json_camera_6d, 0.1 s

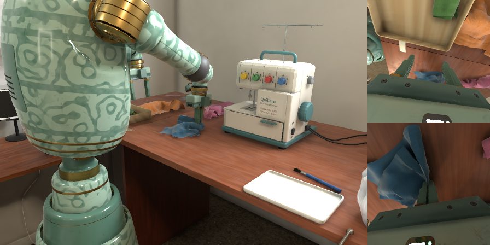R 62 -1 1277, -2 96 27, 70 -18 70, 2. L -190 -117 1324, 12 98 18, 70 -21 68, 70. Base. Camera 416, 0 -95 -31
{"right": {"position": [0.062, -0.001, 1.277], "rotation": [-0.718, -0.202, 0.667, 0.696, -0.179, 0.695], "gripper": 0.002}, "left": {"position": [-0.190, -0.117, 1.324], "rotation": [-0.706, -0.047, 0.706, 0.698, -0.212, 0.684], "gripper": 0.070}, "base": [0.000, 0.000, 0.000]}

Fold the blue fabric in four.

{"right": {"position": [0.062, -0.002, 1.277], "rotation": [-0.718, -0.202, 0.667, 0.696, -0.179, 0.695], "gripper": 0.034}, "left": {"position": [-0.190, -0.117, 1.324], "rotation": [-0.706, -0.047, 0.706, 0.698, -0.212, 0.684], "gripper": 0.070}, "base": [0.000, 0.000, 0.000]}
